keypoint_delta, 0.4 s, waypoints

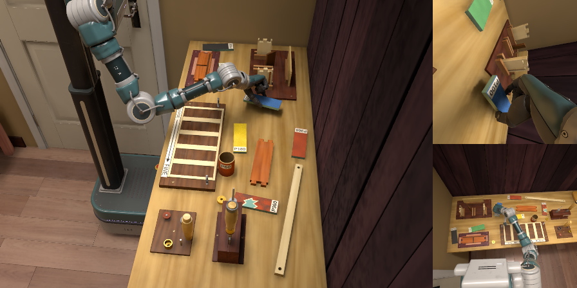R 177 1043 1192, 55 81 -19, 34 -2 94, 26, tips 15 19 124, 15 76 125, 6 44 65, -9 41 58, -21 40 53. Base. Camera 1094, 0 74 68, 100 0 0

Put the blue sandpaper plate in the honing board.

R499496500506500514496501487t500520495i502479495m500501498r499501499l500501498 B500500500
